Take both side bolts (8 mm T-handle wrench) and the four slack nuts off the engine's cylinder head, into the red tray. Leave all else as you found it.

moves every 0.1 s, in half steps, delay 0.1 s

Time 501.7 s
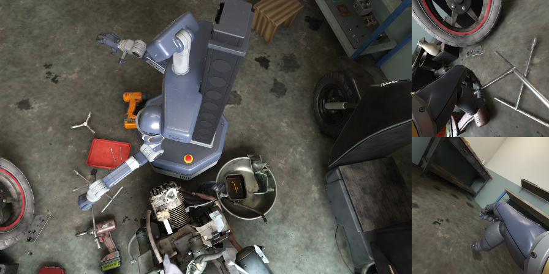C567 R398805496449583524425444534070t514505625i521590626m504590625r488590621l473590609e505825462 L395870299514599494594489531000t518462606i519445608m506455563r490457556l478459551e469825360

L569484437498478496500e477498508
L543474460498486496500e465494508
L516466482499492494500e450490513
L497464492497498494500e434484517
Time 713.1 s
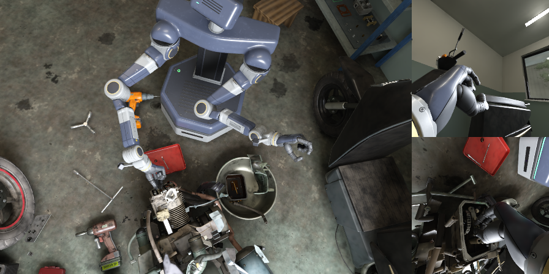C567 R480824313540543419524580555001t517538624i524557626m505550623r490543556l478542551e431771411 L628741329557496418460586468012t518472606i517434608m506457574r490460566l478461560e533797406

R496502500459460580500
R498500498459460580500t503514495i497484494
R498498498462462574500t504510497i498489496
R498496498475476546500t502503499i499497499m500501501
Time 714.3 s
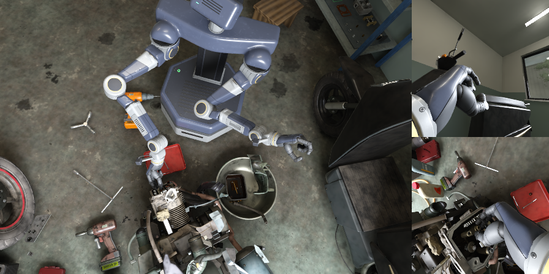C567 R480825313539543419443581516015t512532624i523561625m506562624r490541559l479540555e432755406 L628741329557496418460586468012t518472606i517434608m506457574r490460566l478461560e533797406

Rm500499500r500500503l500500502
Ri501503501m500497500r500500502
R504500500500500498500t501500500i501503501m500497499l501499503
Rr500500502l500500502
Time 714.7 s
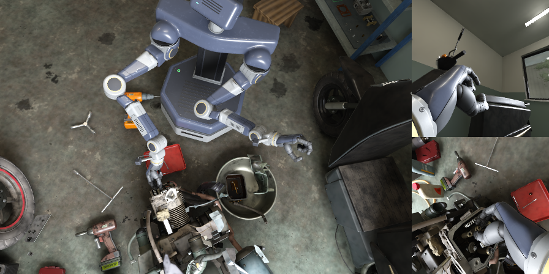C567 R479825313539543419444581516016t514531625i523561625m507563625r490541564l479539558e431755406 L628741329557496418460586468012t518472606i517434608m506457574r490460566l478461560e533797406

Rl500500502
R502500500500502496500i501504502r500499501
R500498504510512479500
R497496508521522458500
R495498508531534435500
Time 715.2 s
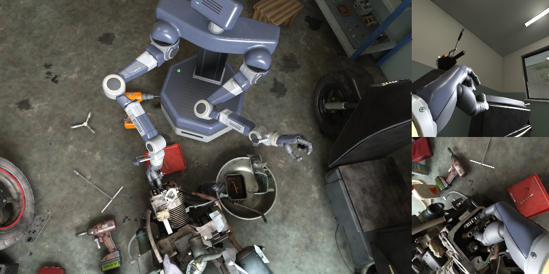C567 R479824313538543418454586524016t515531625i524562626m507563625r490540566l478539560e431755406 L628741329557496418460586468012t518472606i517434608m506457574r490460566l478461560e533797406

R497496506537542418500i500501500
R500496504542546410500i499498499
R500498502542546410500
R500500500542546410500
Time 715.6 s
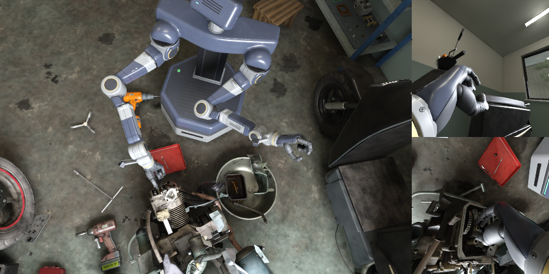C567 R479824314539543419521582553017t515531624i524563626m507563625r490540566l478539560e428765411 L628741329557496418460586468012t518472606i517434608m506457574r490460566l478461560e533797406

R500500500542546410500
R502500500542546412500
R502500502542546412500
R502500502540548412500
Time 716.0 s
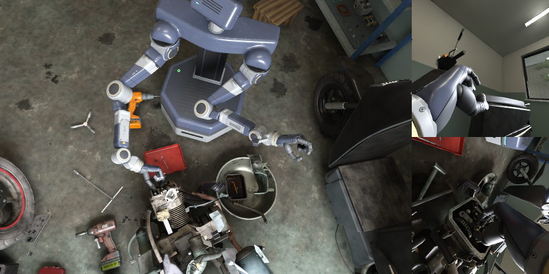C567 R479824314539544419580527553017t515531624i524563626m507563625r490540566l478539560e431780414 L628741329557496418460586468012t518472606i517434608m506457574r490460566l478461560e533797406

R500500502540548412500
R500500502542546412500
R500500500542546412500
R502498502540548412500
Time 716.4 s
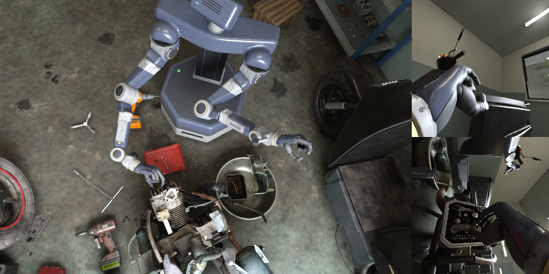C567 R478825314539544419588455518017t515531624i524563626m507563625r490540566l478539560e436794422 L628741329557496418460586468012t518472606i517434608m506457574r490460566l478461560e533797406

R502498502540548412500
R502498502542546412500
R502500502542546412500
R502498500540548412500
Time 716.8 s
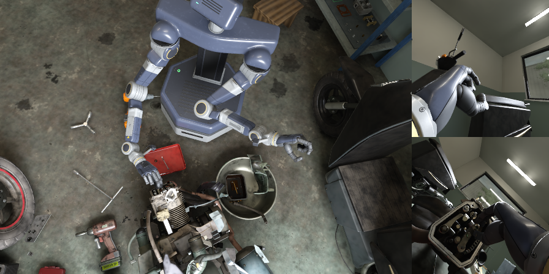C567 R479825315539544419538412471016t515531624i524563626m507562625r490540566l478539560e445810435 L628741329557496418460586468012t518472606i517434608m506457574r490460566l478461560e533797406

R502498500540546414500m499501501
R504498502534538429500
R502498500526528449500
R504502496513516473500
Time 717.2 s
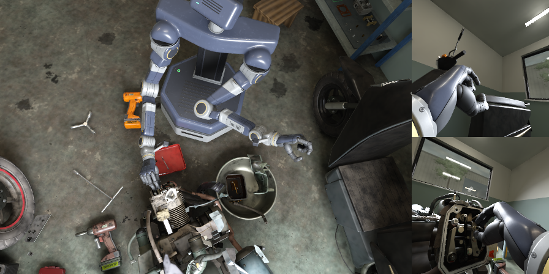C567 R479824315540543419473421445017t515531624i524563626m506563625r490540566l478539560e459820446 L628741329557496418460586468012t518472606i517434608m506457574r490460566l478461560e533797406

R507504495505506492500
R505502492
Rt500505500i500495500m501496500
R502500498i500495500m501495500
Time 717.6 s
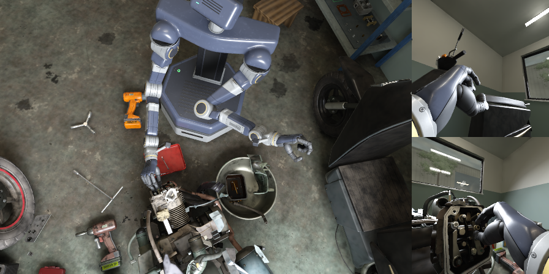C567 R480825313539543419464426443016t515531625i523561625m506563626r490540566l478539560e464821446 L628741329557496418460586468012t518472606i517434608m506457574r490460566l478461560e533797406

Rt500505500i500495500m500494500
Rt500505500i500499500m500494500
R500498500t500501499i500498499m500499499
Rt501508497i499495498m500498498l500500499
Rt501514495i499492497m499495497r500500497l501500497
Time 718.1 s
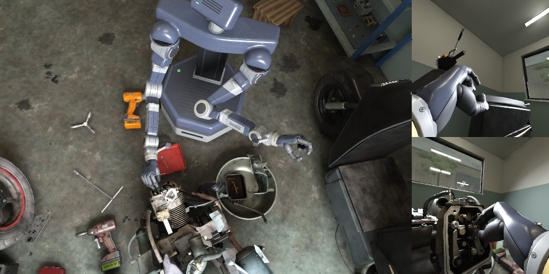C567 R480825313539543419465426443007t515535625i524558626m507557625r490540566l478539560e464821446 L628741329557496418460586468012t518472606i517434608m506457574r490460566l478461560e533797406

Rt501516495
Rm500494498r500500497l501501497
Rt501516495i498493498r500500497l501501497
Rt501517494m500493497
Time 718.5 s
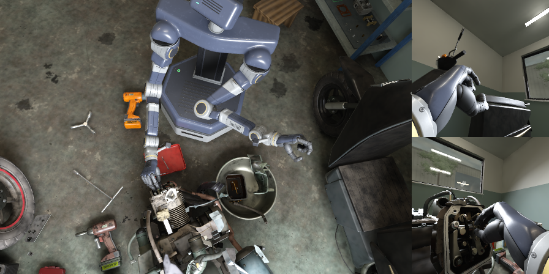C567 R480825313539543419465426443005t515537624i524556625m506556625r490540562l479540556e464821446 L628741329557496418460586468012t518472606i517434608m506457574r490460566l478461560e533797406

Ri498492497r500500497l500500498
Rr500500497l500500498
R500498498495496506500l500500498
R500496498482482534500
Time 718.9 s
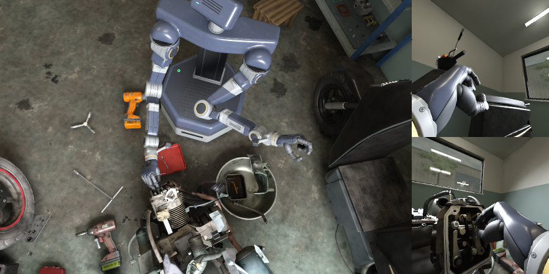C567 R480825313539543419465425444004t515537624i524556625m506556625r491540559l479540553e464821446 L628741329557496418460586468012t518472606i517434608m506457574r490460566l478461560e533797406

R500498498469466565500r499501499l500501499
R498498500463458580500
R498498500461456584500
R500498498461454584500m500495497r500501499l500501499
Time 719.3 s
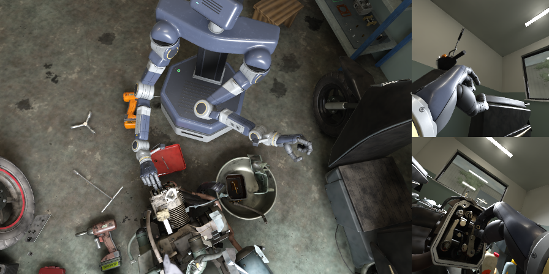C567 R479825313538543418517410461004t516537624i524557625m506554625r490541557l479541552e453816440 L628741329557496418460586468012t518472606i517434608m506457574r490460566l478461560e533797406

R502498500461454584500i497490497m500499499
R502498500461456584500t503516494i497487496r500501499
R502500500461456584500
R502500500463456584500t504514495m500501501r500502499
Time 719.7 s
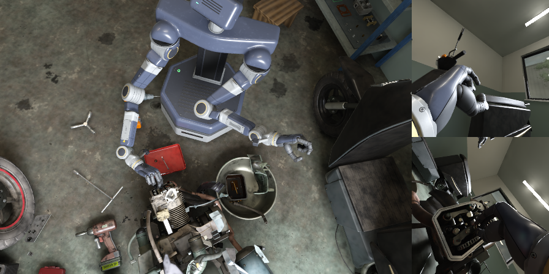C567 R479825313539542418575434501000t513539624i524558626m506551623r490542556l478542551e442804428 L628741329557496418460586468012t518472606i517434608m506457574r490460566l478461560e533797406

R502500500463456584500t505515495i497487495m500500501
R502500500463456582500
R502502500463456582500t505516494
R502502498461456584500i497486495m500501501
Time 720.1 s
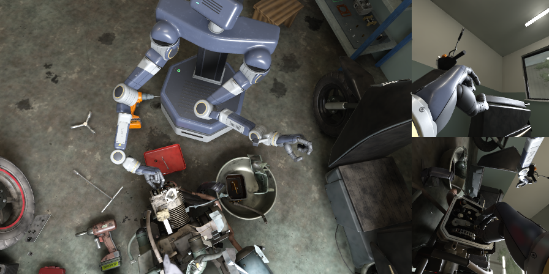C567 R479825313539543418591495541000t513539624i524558626m506551623r490543556l478542551e436790417 L628741329557496418460586468012t518472606i517434608m506457574r490460566l478461560e533797406

R500502498461458584500
R500502500461458582500
R500502498461458582500
R498502498461458582500t506516494i497486494
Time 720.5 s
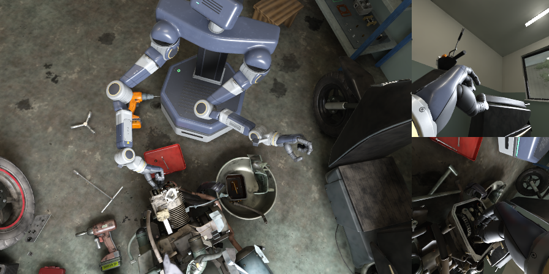C567 R480824313539542419556559558000t512539624i524557626m506551623r490543556l478542551e432777413 L628741329557496418460586468012t518472606i517434608m506457574r490460566l478461560e533797406

R498502498461458582500
R498502498461458582500
R498502498461458582500t507516494m501503502
R496502498461458582500
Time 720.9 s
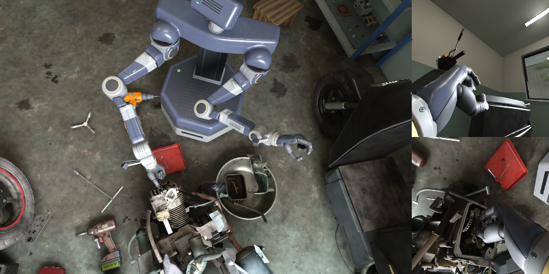C567 R480825313540543419490590543000t512539624i524557626m506550623r490543556l478542551e429764410 L628741329557496418460586468012t518472606i517434608m506457574r490460566l478461560e533797406

R496500498461462576500t506513496i498490496m500503502
R498500496475476548500t502505499i499497499m500501501
R498498496490492517500t500499500i500501500m500501500
Rt500498500i500502500m500503500
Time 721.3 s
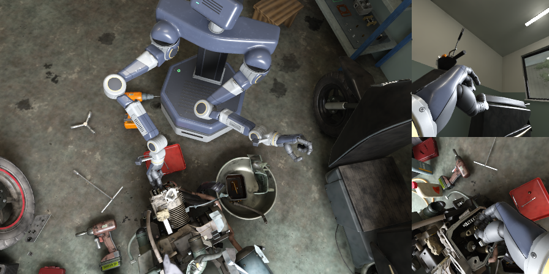C567 R480825313540543419444581516001t512538624i524557626m506550623r490543556l478542551e432754406 L628741329557496418460586468012t518472606i517434608m506457574r490460566l478461560e533797406

Rt500497500i500503500m500505501
Rt500496500i500504500m500506501
R496498498t502495500i499505500m500511503r500498504l500498504
Rt502497500m501513504l500499503
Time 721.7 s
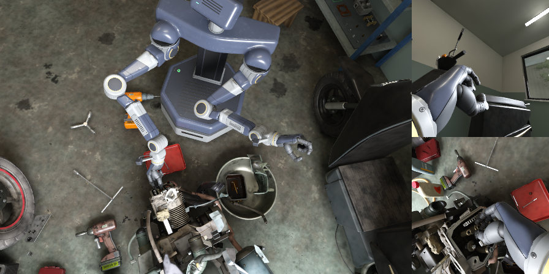C567 R480825313540543419444581515008t512534624i524562626m505552622r490543556l478542551e432753405 L628741329557496418460586468012t518472606i517434608m506457574r490460566l478461560e533797406

Ri500501499m501514504r500498506l501498506
Rt501500500i500499500m502514505
Rm501508503r500500504l500500503
Rm500498500r500500502l500500502
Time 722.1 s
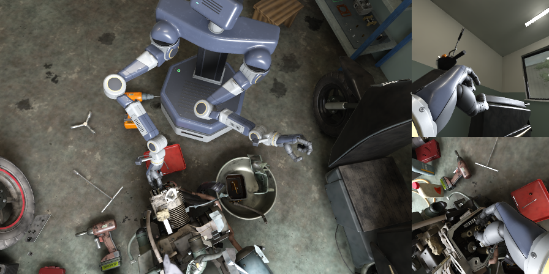C567 R480825313539543419444581516017t514532624i523561625m507566626r490540563l479539557e432753405 L628741329557496418460586468012t518472606i517434608m506457574r490460566l478461560e533797406

Rt501500500i501502501r500500502l500500502
Rm500497499r500500502
hold
R500500500502502496500i501504500
R498498504510512479500
R495496508519524456500
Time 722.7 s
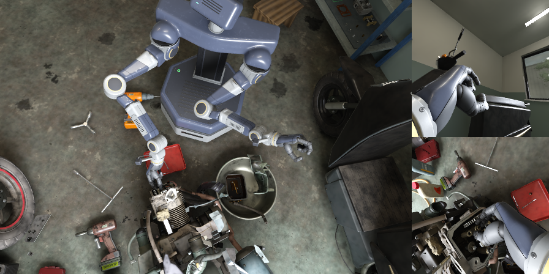C567 R480825313539543419444581516015t515532624i523560625m507563625r490541566l479539560e432753405 L628741329557496418460586468012t518472606i517434608m506457574r490460566l478461560e533797406

R495496508532536433500i501503501e479548528
R499496506539542418500i500500501
R500498504542546412500i500498500
R500498502542546410500
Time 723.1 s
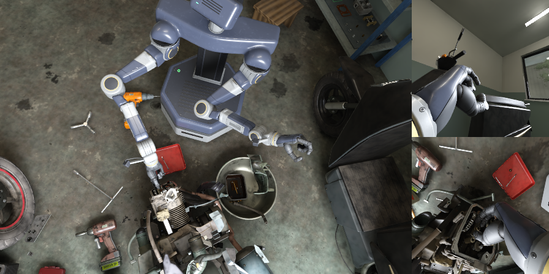C567 R479824314539543419492589544017t515532624i524565626m507563625r490541566l479539560e428762410 L628741329557496418460586468012t518472606i517434608m506457574r490460566l478461560e533797406

R502498500540546410500
R502500500540546410500
R500500500542546412500
R500500502542546412500
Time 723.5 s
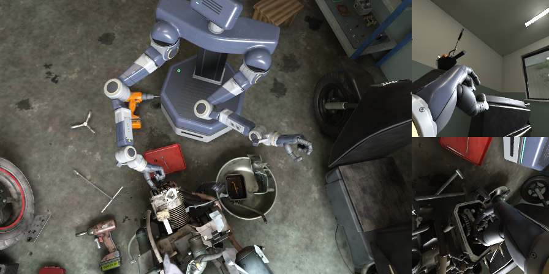C567 R479824314539543418563553558016t515532624i524563625m507563625r490541566l479539560e430776414 L628741329557496418460586468012t518472606i517434608m506457574r490460566l478461560e533797406

R502500502542546412500
R502500502542548412500
R502500502542548412500
R500500502540546412500
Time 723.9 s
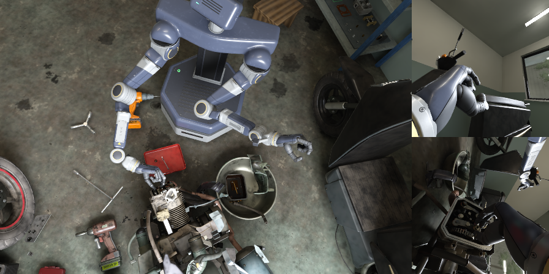C567 R479824314539544419592481534016t515532624i524563625m507563625r490541566l479539560e435790419 L628741329557496418460586468012t518472606i517434608m506457574r490460566l478461560e533797406

R502500502540546412500
R502498500542548412500
R502498500542548412500
R502498502540548412500
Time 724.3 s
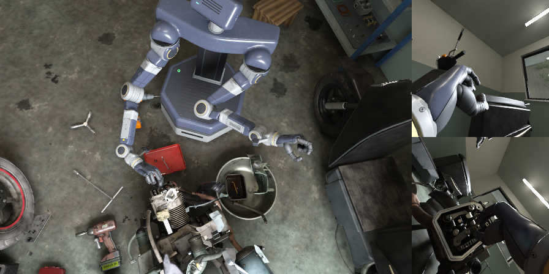C567 R479825314539544419562422488016t515532624i524563625m507563625r490541566l479539560e442806431 L628741329557496418460586468012t518472606i517434608m506457574r490460566l478461560e533797406

R500498502540548412500
R502498500540546414500m499501501
R504498500534538429500m500500501
R504500500526528449500
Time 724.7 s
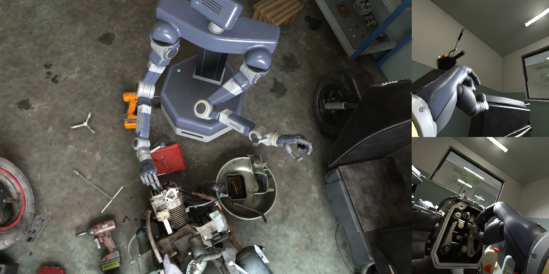C567 R479824315539543419492413451016t515532624i524563625m506563625r490541566l479539560e456818444 L628741329557496418460586468012t518472606i517434608m506457574r490460566l478461560e533797406

R504502496513516473500
R505504494
R505502494500500500500
R505500494t500504500i499496500m500495500
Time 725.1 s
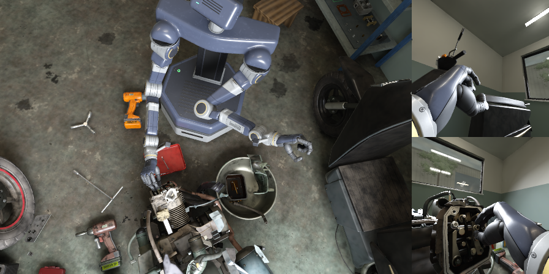C567 R479825314539543419464425444016t515532624i524562625m507562626r490541566l479539560e464821447 L628741329557496418460586468012t518472606i517434608m506457574r490460566l478461560e533797406

Ri500495500m500494500
Rt500504500i500495500m500494499
Rt500499500i500500499
Rt500506498i499498499l500500499
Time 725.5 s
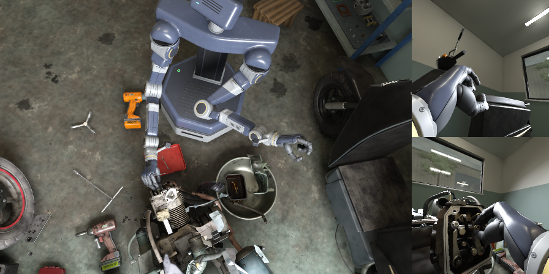C567 R480825313539543419464426443009t515534624i524558625m507557625r490541566l479539560e464821446 L628741329557496418460586468012t518472606i517434608m506457574r490460566l478461560e533797406

Rt501513496i499495498m499496498r500500497l501500497
hold
Rm500496498r500500497l501501497
Rt502512496i498494498r500500497l501500498
Rt502514495i498493498m500496499l500500498
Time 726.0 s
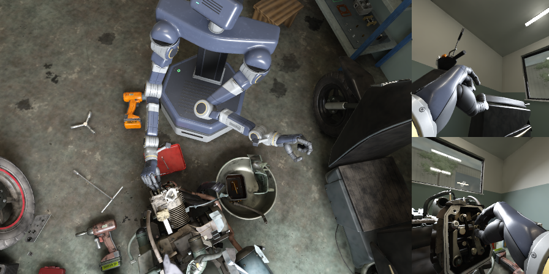C567 R480826313539543419465426443005t515536624i524558625m506555624r490541562l479540556e464821446 L628741329557496418460586468012t518472606i517434608m506457574r490460566l478461560e533797406

Rt502516494i498492497m500495498r500500497l500500498
R500496500497498506500l500500498
R500496498482482534500r499500497l500501498
R500496498469464565500t502513496i499493498m499497499l500501498
